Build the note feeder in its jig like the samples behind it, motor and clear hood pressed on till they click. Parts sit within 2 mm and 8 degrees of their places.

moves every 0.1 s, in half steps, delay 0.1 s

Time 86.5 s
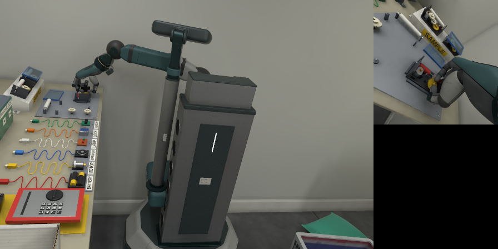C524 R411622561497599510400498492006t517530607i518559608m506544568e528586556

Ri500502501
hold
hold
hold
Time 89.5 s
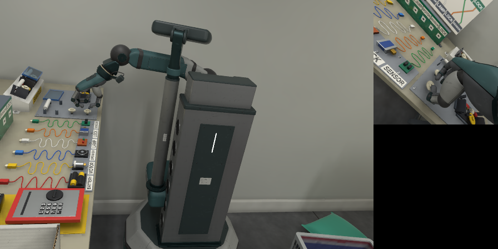C524 R426620517500600500404500471009t518530606i518564608m506543574e535585555

R500512500
hold
hold
Rt500505500i501495500
hold
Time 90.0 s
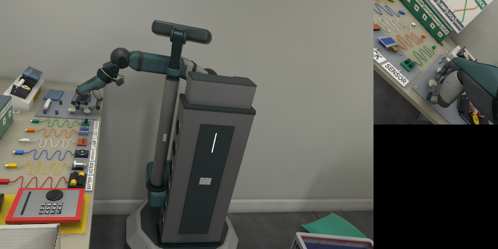C524 R426622517500600500404500471009t518530606i518564608m506543574e536585555

Ri501495500
Ri500495500
Rt500499500i500495500
Rt500497500i500499500
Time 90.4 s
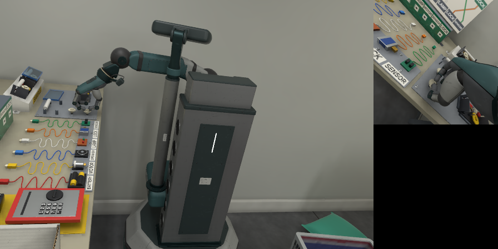C524 R426622517500600500404500471001t518534607i519558608m506543574e536585555

Rt500500498i500499498m500500499
Rt500502499i500498498m500500497
Rt500503499i500497499
Rm500500497
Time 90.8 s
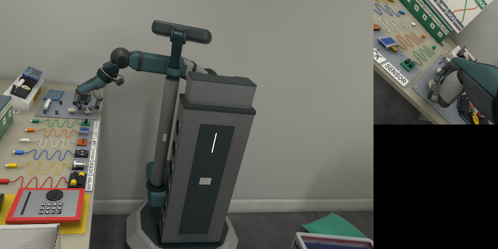C524 R426622517500600500404500471001t517533606i519556607m507543573e535585555

Rm500500497
Rm500500497
Ri501497498m500500497
hold
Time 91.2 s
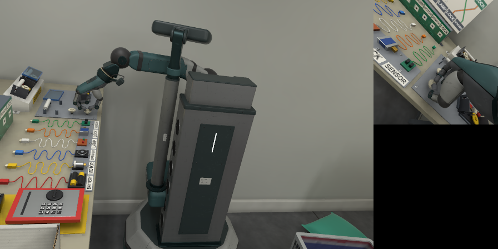C524 R426622517500600500404500471001t518534606i519556608m507544569e535585555

hold
R500488500
R500474502
R496458510500502500500
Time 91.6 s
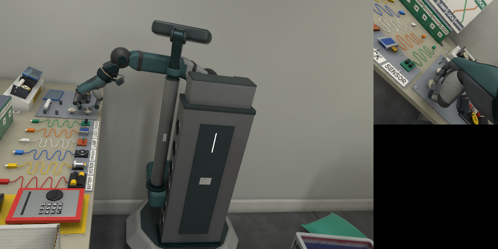C524 R426621517500600500404500471001t518534606i519556608m507544567e535585555

R490450524500506500500
R483464550500512500500
R475484572500518500500
R470496585500520500500
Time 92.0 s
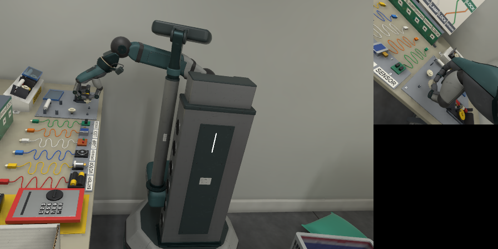C524 R424612523500600500403500475001t518534606i519556608m507544567e533585555

R470498589500522502500
R470500591500522502500
R472500589502520500500
R472502585502518500500
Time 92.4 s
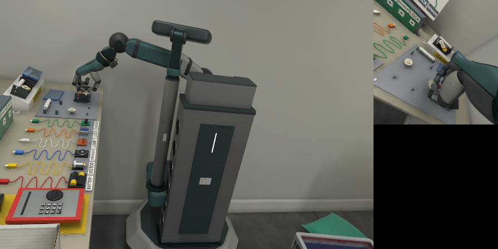C524 R418611540500600499400500491001t518534606i519556608m507544567e530586555

R475504576502516500500
R483510554500512500500
R491518532
hold
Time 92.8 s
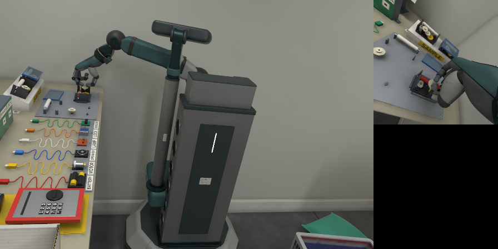C524 R413612554501600500400501502001t518534606i519556608m507544567e526586556

R500504506
R502500504500500502500
hold
R500500500500500500500
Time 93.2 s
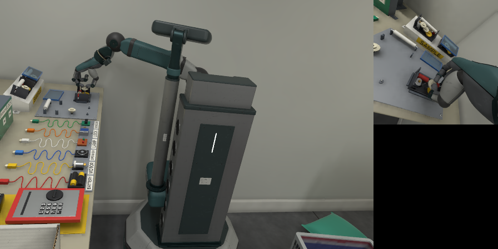C524 R412614556500600500400500503001t518534606i519556608m507544567e527586556

hold
R500500500
hold
hold
R500502500500502500500
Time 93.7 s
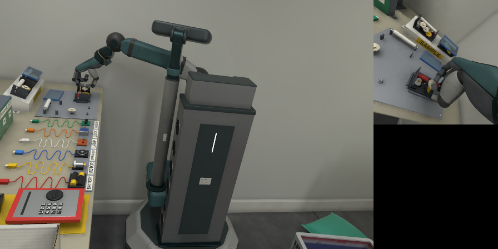C524 R412614556500600500400500503001t518534606i519556608m507544567e526586556

R500504500498504498500
R500506502498504498500
R500508502498504498500
R502512500
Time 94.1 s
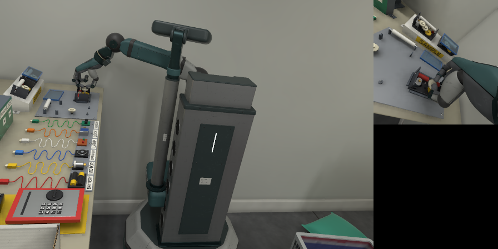C524 R412615557501600499400501506001t518534606i519556608m507544567e526586556

R502516500
R500516500
R500518500
R500512500
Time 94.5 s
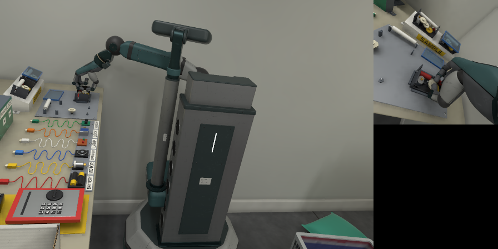C524 R412619557501600498400502506001t518534606i519556608m507544567e527586556

hold
hold
Rt500502499i500498499
Rt500501500i500499500
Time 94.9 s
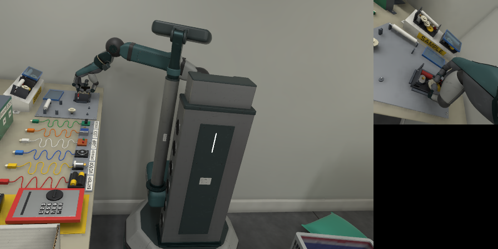C524 R412620557501600498400502506001t518534606i519556608m507544567e527586556

Rt500499500i500501500
Rt500496500i500503500
Rt500494500i500506500
Rt500497500i499506500m500500503
